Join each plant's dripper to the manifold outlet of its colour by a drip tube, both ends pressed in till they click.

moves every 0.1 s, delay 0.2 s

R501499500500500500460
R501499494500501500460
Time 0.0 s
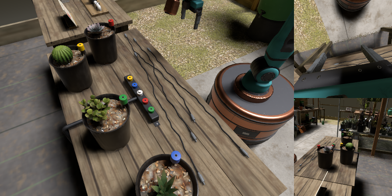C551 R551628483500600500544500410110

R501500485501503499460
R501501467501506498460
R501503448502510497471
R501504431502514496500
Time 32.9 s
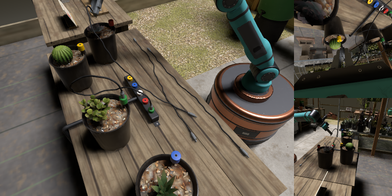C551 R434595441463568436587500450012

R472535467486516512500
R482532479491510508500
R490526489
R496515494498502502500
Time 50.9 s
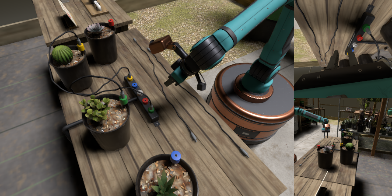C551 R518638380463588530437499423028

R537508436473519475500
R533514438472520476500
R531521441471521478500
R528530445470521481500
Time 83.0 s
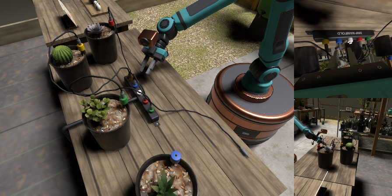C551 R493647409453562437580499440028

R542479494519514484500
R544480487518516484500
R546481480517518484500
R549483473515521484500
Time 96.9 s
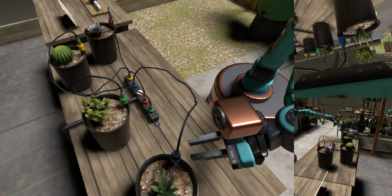C551 R525611297412548500500500400028

R581477519501499465509
R574479518500499468500
R562482515500499473504
R545487512500500479500
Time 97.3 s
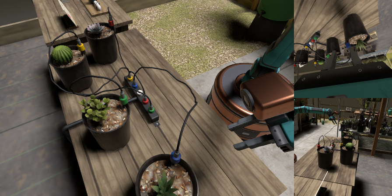C551 R550603302434575501499500400041

R529491508500500486500
R515495505
hold
hold
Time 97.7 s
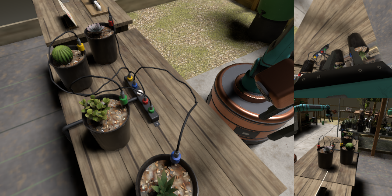C551 R568598305456590500500500400045

hold
hold
hold
hold
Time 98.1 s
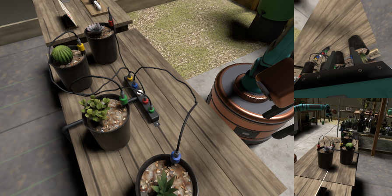C551 R569598305457590500500500400045

hold
hold
hold
hold
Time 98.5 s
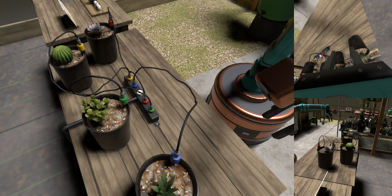C551 R569598305457590500500500400045

hold
hold
hold
hold
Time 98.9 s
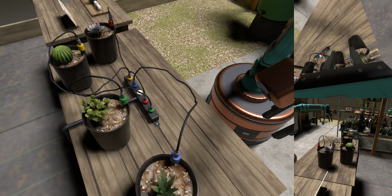C551 R569598305457590500500500400045

done
